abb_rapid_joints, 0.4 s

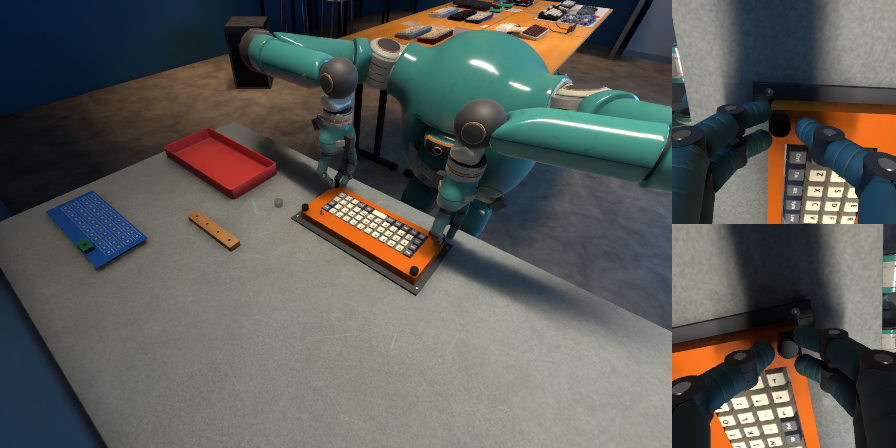R joints 117 69 -67 127 101 -93 -86, 409 -137 48, 1 -1 -100, -99 14 -1, 13, tips 0 -15 145, 12 15 147, -12 15 147. L joints 128 72 -81 128 -76 85 84, 405 137 47, -1 1 -100, 100 1 -1, 16, tips 0 17 146, 12 -17 147, -12 -16 147. Torso joints 316. Base. Camera 887 257 501, -56 -46 -69, -64 76 1
T_ROB_R: MoveAbsJ [116.6,69.3,-66.9,127.3,101.2,-92.9,-86.5], vmax, fine, tool0;
T_ROB_R: g_MoveTo 13.0;
T_ROB_R: Set_thumb [0.0,-15.3,145.0];
T_ROB_R: Set_index [11.5,14.6,147.1];
T_ROB_R: Set_middle [-11.5,14.9,146.6];
T_ROB_L: MoveAbsJ [127.6,71.5,-80.7,127.6,-75.5,85.0,84.0], vmax, fine, tool0;
T_ROB_L: g_MoveTo 15.9;
T_ROB_L: Set_thumb [0.0,16.7,145.5];
T_ROB_L: Set_index [11.5,-16.7,147.5];
T_ROB_L: Set_middle [-11.5,-15.9,147.2];
Set_torso [315.9];
Set_base [0.0,0.0,0.0];

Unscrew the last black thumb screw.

T_ROB_R: MoveAbsJ [119.5,70.9,-70.6,128.0,102.0,-90.5,-33.5], vmax, fine, tool0;
T_ROB_R: g_MoveTo 15.4;
T_ROB_R: Set_thumb [0.0,-16.2,145.0];
T_ROB_R: Set_index [11.5,16.5,146.6];
T_ROB_R: Set_middle [-11.5,15.9,146.6];
T_ROB_L: MoveAbsJ [125.7,70.9,-78.1,127.7,-76.0,86.3,31.0], vmax, fine, tool0;
T_ROB_L: g_MoveTo 16.1;
T_ROB_L: Set_thumb [0.0,16.0,145.5];
T_ROB_L: Set_index [11.5,-15.8,146.5];
T_ROB_L: Set_middle [-11.5,-16.1,146.2];
Set_base [0.1,-0.1,0.0];
